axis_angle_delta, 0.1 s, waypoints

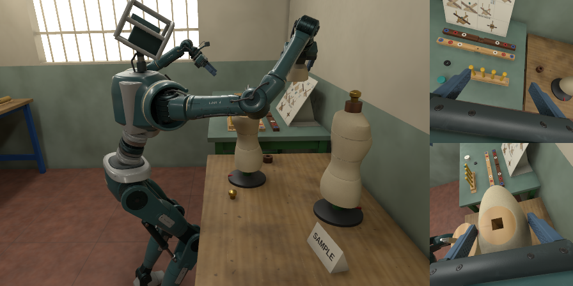R 533 -332 491, 36 60 -71, 86 -52 0, 95. L 516 287 406, 61 -36 -71, -50 -86 1, 110. Base. Camera -302 -1218 651, 44 82 -37, 88 -48 -2

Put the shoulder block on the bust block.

right position: -4.1 3.0 -0.1; rotation: 0.15 -0.07 -0.99 0.3; gripper: 8.6
left position: 0.0 -0.1 0.0; rotation: 0.24 -0.30 -0.93 0.3
base: 0.0 0.0 0.0
